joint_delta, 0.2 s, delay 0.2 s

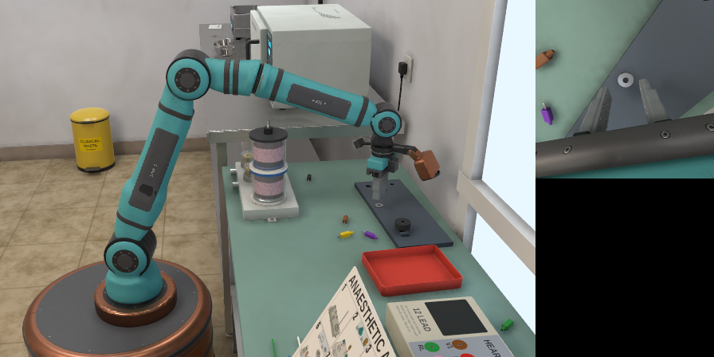R joints -5 17 91 0 72 30, 815 61 59, 0 0 -100, 43 90 0, 38. Base. Camera 685 -1605 849, -11 90 -41, 99 11 -1

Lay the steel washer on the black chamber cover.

R500503506499489500500 B500500500
